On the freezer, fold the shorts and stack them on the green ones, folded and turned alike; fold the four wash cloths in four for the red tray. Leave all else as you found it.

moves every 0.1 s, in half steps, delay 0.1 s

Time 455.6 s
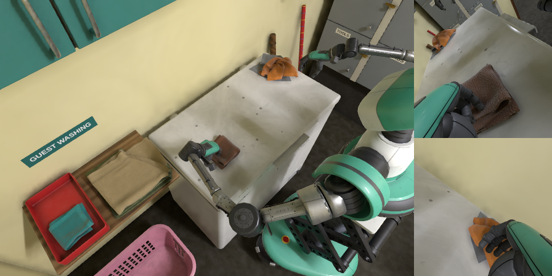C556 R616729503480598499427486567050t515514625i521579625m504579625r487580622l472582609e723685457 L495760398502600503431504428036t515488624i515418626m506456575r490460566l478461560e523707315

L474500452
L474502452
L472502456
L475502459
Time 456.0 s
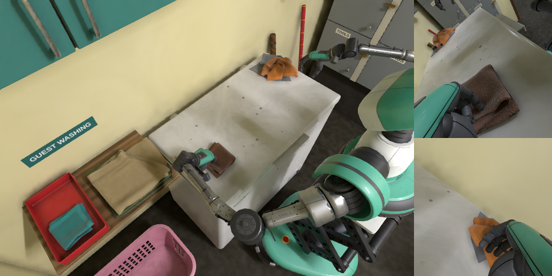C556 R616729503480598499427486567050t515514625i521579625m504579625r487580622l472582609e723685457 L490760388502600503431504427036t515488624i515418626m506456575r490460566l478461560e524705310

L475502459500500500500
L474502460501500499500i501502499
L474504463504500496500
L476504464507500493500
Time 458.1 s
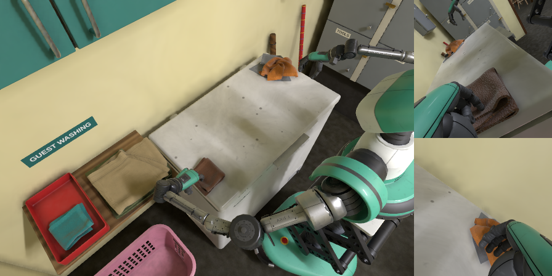C556 R614729501480598499427486567050t515514625i521579625m504579625r487580622l472582609e721685454 L479762370514598516433521429035t515488624i515419625m506456575r490460566l478461560e522706306

L515502508500498500500i500501500 B500510497
L516500506 B500511497
L517500507500498500500e503492484 B500512496
L519502509e502490486 B500514496
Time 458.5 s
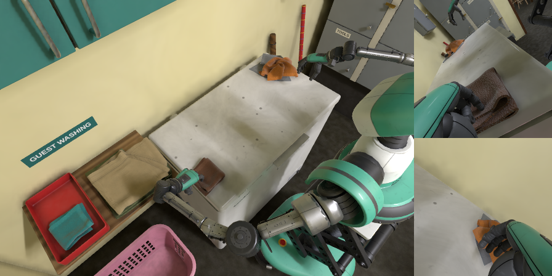C556 R612729498480598499428486568050t515514625i521579625m504579625r487580622l472582609e718685451 L478761370514598516433521429036t515488624i515418625m506456575r490460566l478461560e519706301

L520502510500498500500 B500514496
L521502510 B500515496
L522500511500498500500 B500515496
L522500511i501500500 B500516496
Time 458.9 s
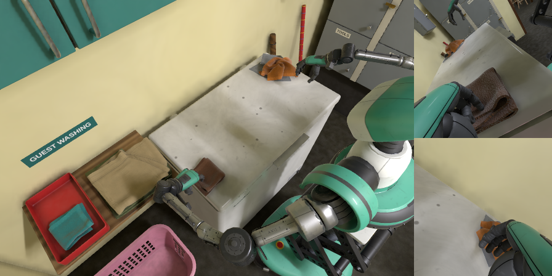C556 R609729494480598499429486569050t515514625i521579625m504579625r487580622l472582609e714685444 L478762370514598516433521429036t515488624i515419625m506456575r490460566l478461560e513704294

L522500511500498500500 B500516495
L524500512 B500517495
L525502511500498500500 B500517495
L525502511 B500517495
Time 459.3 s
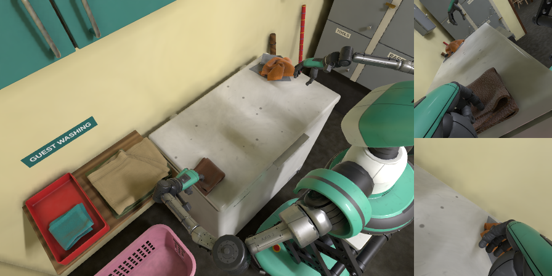C556 R606729489480598499430486570050t515514625i521579625m504579625r487580622l472582609e710685438 L478761370514598516433521429036t515488624i515418625m506456575r490460566l478461560e508703288

L525500511500498500500 B500517495
L524500512 B500518495
L524500512500498500500 B500517495
L524502512 B500517496
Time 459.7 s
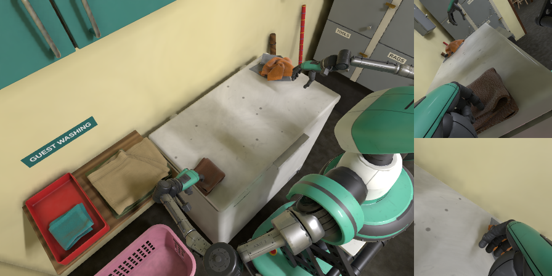C556 R602729485480598500431486571050t515514625i521579625m504579625r487580622l472582609e706685432 L478762370514598516433521429036t515488624i515418625m506456575r490460566l478461560e502702284

L524500512500498500500i499500500 B500516496
L522500510500498500500 B500516495
L522500510i500501500 B500515495
L521500512500498500500 B500515496
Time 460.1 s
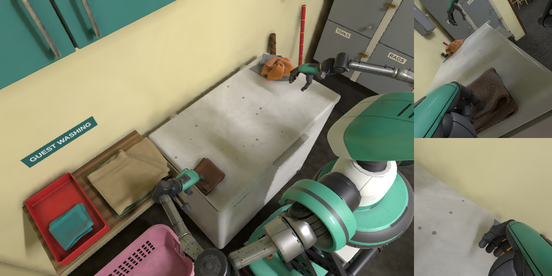C556 R599729481480598500432486572050t515514625i521579625m504579625r487580622l472582609e702685427 L478762370514598516433521429036t515488624i515418625m506456575r490460566l478461560e496701280

L520502510 B500515496
L518502509500498500500 B500514496
L517500508 B500512497
L517500508 B500511497
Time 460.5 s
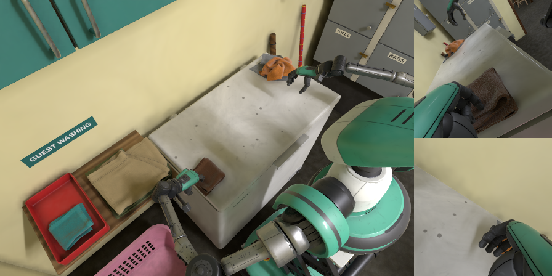C556 R596729477480598500433486572050t515514625i521579625m504579625r487580622l472582609e698685422 L478762370514598516433521429036t515488624i515417625m506456575r490460566l478461560e491701276

L517500508500498500500i500502501 B500511497
L515500507 B500510497
L511500506 B500509498
L511500506i500502500 B500508498
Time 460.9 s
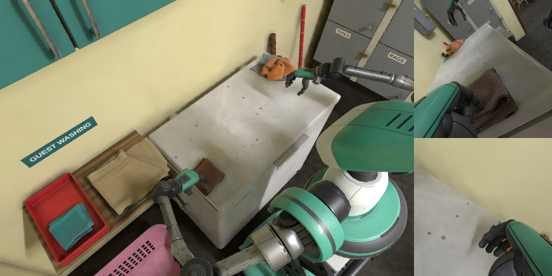C556 R593729474480598500433486573050t515514625i521579625m504579625r487580622l472582609e695685419 L478762370514598516433521429036t515488624i515418626m506456575r490460566l478461560e487701274

L509500504 B500506498
L508502503 B500505498
L506502502 B500504499
L503500502i500502499
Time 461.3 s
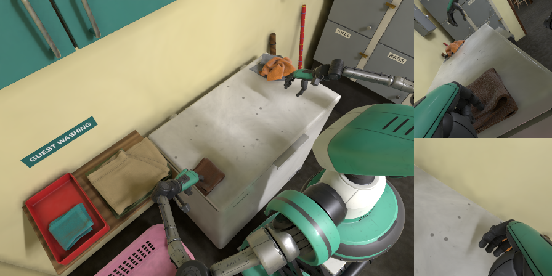C556 R592729473480598501434486573050t515514625i521579625m504579625r487580622l472582609e694685417 L478762370514598516433521429036t515488624i515418626m506456575r490460566l478461560e485701274

hold
L502500501
Li501502500
Li501501500
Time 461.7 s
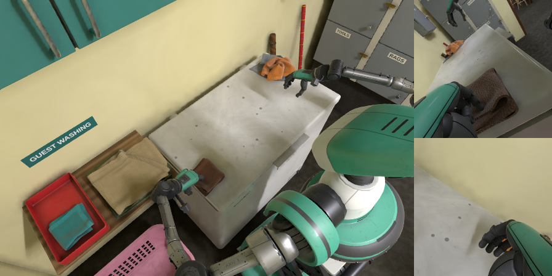C556 R592729473480598501434486573050t515514625i521579625m504579625r487580622l472582609e694685417 L478762370514598516433521429035t515488624i515419625m506456575r490460566l478461560e485701273

hold
hold
hold
L500500500501500498500
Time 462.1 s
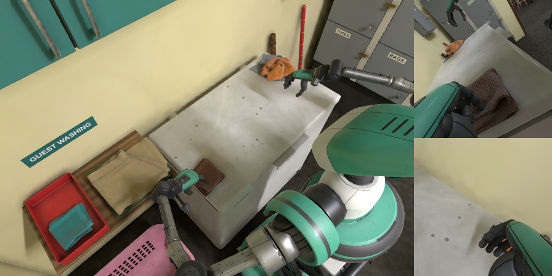C556 R592729473480598501434486573050t515514625i521579625m504579625r487580622l472582609e694685417 L478762370514598516433521429035t515488624i515419625m506456575r490460566l478461560e485701273

L497502498508498493500
L496506495514498488500
L495508494515498486500t500495500i500506500m500500499r500500499l500500499
L495508494514496485500t500498500i500502501r500499500l501500500
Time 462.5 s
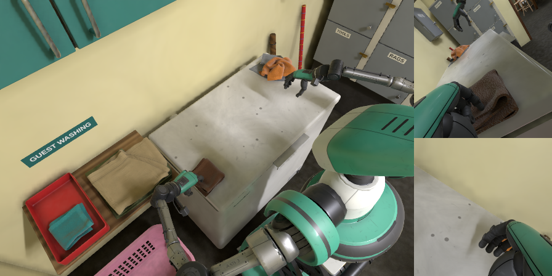C556 R592729473480598501434486573050t515514625i521579625m504579625r487580622l472582609e694685417 L478762369521595524435532431034t515487625i515419625m506456575r490460566l478461560e486702273

L496508495514496485500t500494500i500507500
L496508495514498485500t500488499i501512499m500500497r500500497l501500497
L497506498513498490500t500498500i500503500m500500501r500501500l499500500
L497504498512498491500t500501500m500500501r500500501l500500501
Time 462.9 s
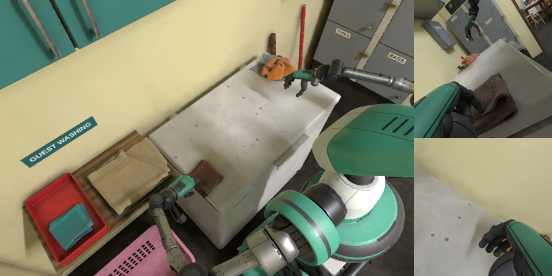C556 R592729473480598501434486573050t515514625i521579625m504579625r487580622l472582609e694685417 L478763369530589534441545433022t515478624i516426625m506456573r490460564l479461558e486704272

L497504498509498492500
L498504499509498492500t500499500i500502500
L500502500509498492500t500491499i500510499m500500499r500500499l500500499
L502500501509498492500t500498500i500503500m500500501r499500500l500500499
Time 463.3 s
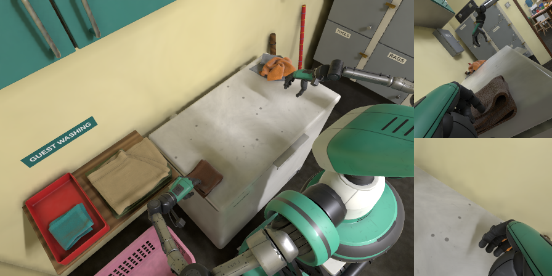C556 R592729473480598501434486573050t515514625i521579625m504579625r487580622l472582609e694685417 L477764369535584541445554436023t515479624i515425626m506456574r490460566l479461560e487706272

L502500501508500493500t500498500i500503500m500500501l501500500
L500500500506500495500t501488497i502514497m500500498r500500498l500500499
L500500500505500496500t500499500i500502500m500499500r501500500l500500501
L502500501502498497500t499498500i499504500m500500501r500500501
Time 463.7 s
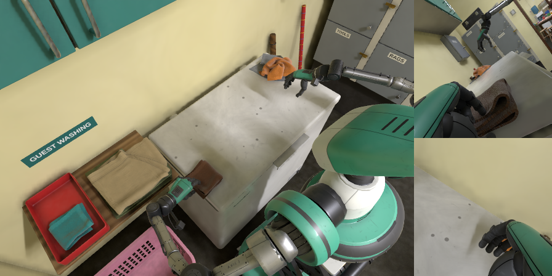C556 R592729473480598501434486573050t515514625i521579625m504579625r487580622l472582609e694685417 L478763369538581545447559439011t516471623i516433625m506456573r490460565l479461559e487708272

Lt500499500i500503499m500500501r500500501l500500501e504510498
L502500501501500498500t502479494i503522493m500500498r500500498l500500498
Lt504465485i506535484m500500497r500500497l501500497
L502500501501500498500t504465482i506536481m500500497r500500497e506512499
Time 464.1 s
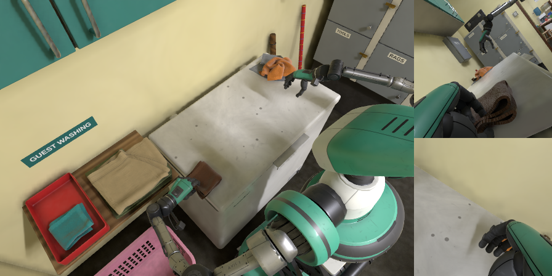C556 R592729473480598501434486573050t515514625i521579625m504579625r487580622l472582609e694685417 L478763369539579546449561439000t516461621i516439623m506456572r490460564l479461558e488709272

L502502501t504471485i506534482m500500497r500500497l501499497e507514498
L502502501m500500497r500500497e506512499
Lt504471485i507535481m500500497r500500497l500500498e504510501
L503502502500500500500t504470484i507536480m500500497r500500497l500500498
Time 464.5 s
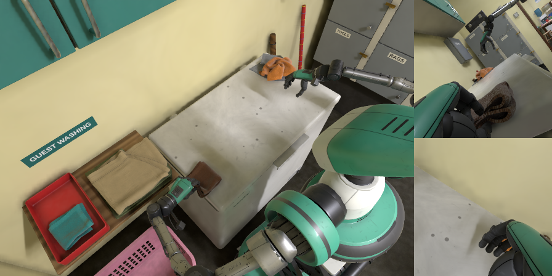C556 R592729473480598501434486573050t515514625i521579625m504579625r487580622l472582609e694685417 L478763369540579547449561440000t516460621i516439624m506456569r490460561l479460555e489712272

L503502502t504469483i507537479m500500497l500500498
L502502504i508538479m500500497r500499497l500499498e504512501
L502502504t505469483m500500497l500499498e507516500
Le504512501
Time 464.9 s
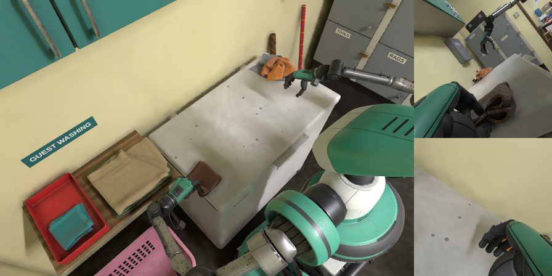C556 R592729473480598501434486573050t515514625i521579625m504579625r487580622l472582609e694685417 L478763370540579547449561440000t516459621i516439624m507456565r490459557l478459552e490714272

L503500502t505468482i508539478m500499498r499499499l500499499
Ll500499499
L502502501500500500500r500499499
L500502500r500498499
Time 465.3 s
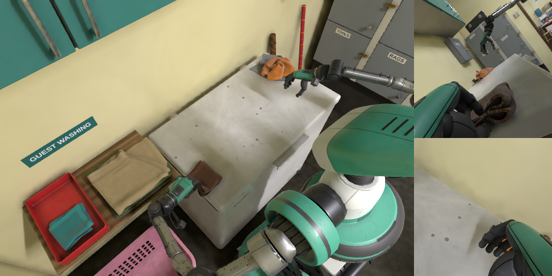C556 R592729473480598501434486573050t515514625i521579625m504579625r487580622l472582609e694685417 L479762370540579547449561440000t516459621i516438625m507455563r490458556l478458551e490714272

L500500500
L505486504e504502495
L510472507e504498491
L511464508499498502500e504494488
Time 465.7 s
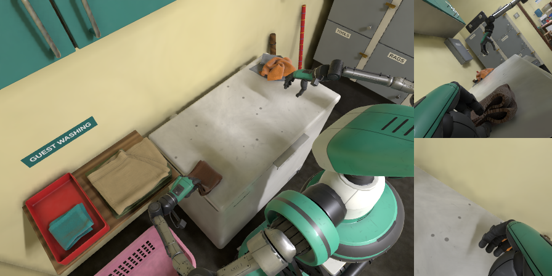C556 R592729473480598501434486573050t515514625i521579625m504579625r487580622l472582609e694685417 L480760371540579547449561440000t516459621i516438625m507455563r490457556l478458551e491714271

L507460508e505496486
L504460505499496502500e504496488
L501462506499496502500e504494488
L501460506499496502500e500488490
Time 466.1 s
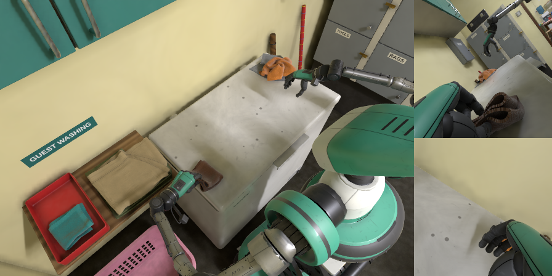C556 R592729473480598500434486573050t515514625i521579625m504579625r487580622l472582609e694685417 L481752372538580547450560438000t516459621i516438625m507455563r490457556l478458551e491713269

L501462506497494500500e500490490
L495460506497492500500e503492490
L491458506499488502500i508540477e505494486
L486454505499484502500e508494483
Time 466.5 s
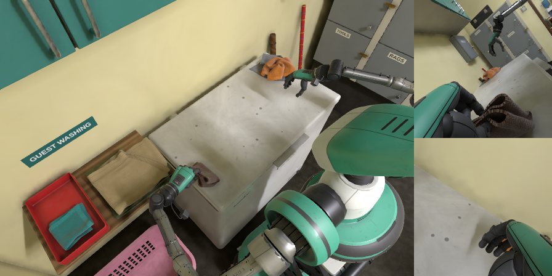C556 R592729473480598501434486573050t515514625i521579625m504579625r487580622l472582609e694685417 L480743374533581548453558434000t516459621i516439625m507455563r490457556l478458551e492711266

L484454505497480500500e509496482
L478454506499476502500e510494480
L474454505499472502500e510490480
L471454506500470500500e508482479
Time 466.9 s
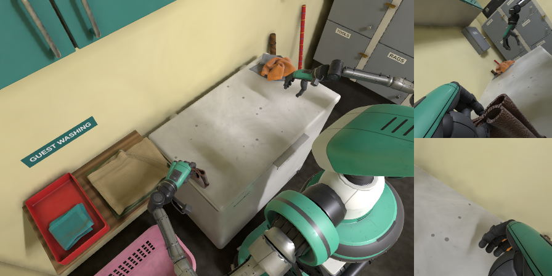C556 R592729473480598501434486573050t515514625i521579625m504579625r487580622l472582609e694685417 L475733375524582551465557426000t515459621i516439625m507455563r490457556l478458551e494709262

L471456506500468500500
L470462507499468502500
L468466509499468502500t506468481
L468470509500470500500
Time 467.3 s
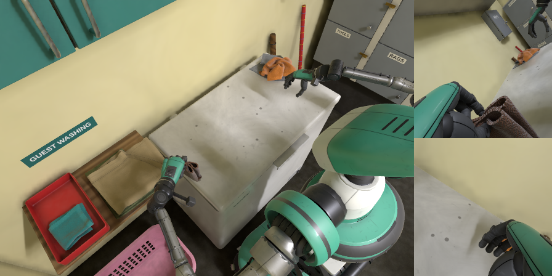C556 R592729473480598501434486573050t515514625i521579625m504579625r487580622l472582609e694685417 L469726377513583555481556420000t514459621i516439625m507455563r490457556l478458551e495706259

L467476508498472499500
L470482507498474499500
L470486507499474502500
L468488509499474502500
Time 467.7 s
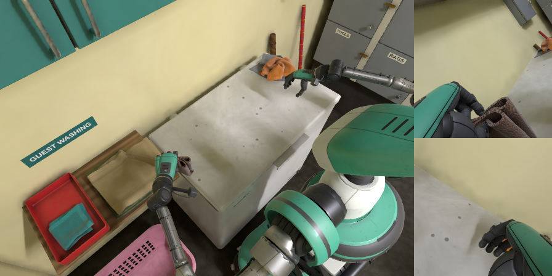C556 R592729473480598501434486573050t515514625i521579625m504579625r487580622l472582609e694685417 L461721379500583556500556417000t514459621i516439624m507455563r490457556l478458551e495702257

L468488509500474500500
L468488509500474500500t507467481
L466488509498474499500
L466490509498474499500
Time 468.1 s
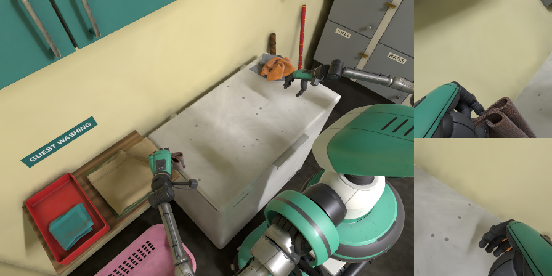C556 R592729473480598501434486573050t515514625i521579625m504579625r487580622l472582609e694685417 L453718381490584554516555418000t513459621i516439624m507455563r490457556l478458551e493696257

L466490509500474500500
L464490511500472500500
L463492510500472500500
L463492510500472500500
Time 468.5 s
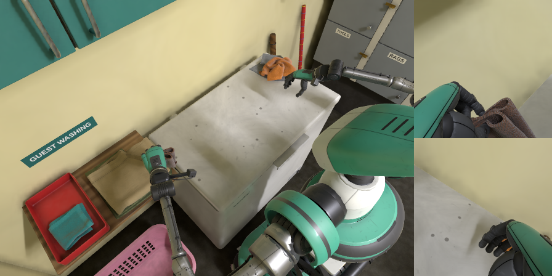C556 R592729473480598501434486573050t515514625i521579625m504579625r487580622l472582609e694685417 L445716383480584551533555423000t512459621i516440624m507455563r490457556l478458551e491691260

L460492510498472499500
L459494512500470497500
L457494510501470498500
L457494510500470500500
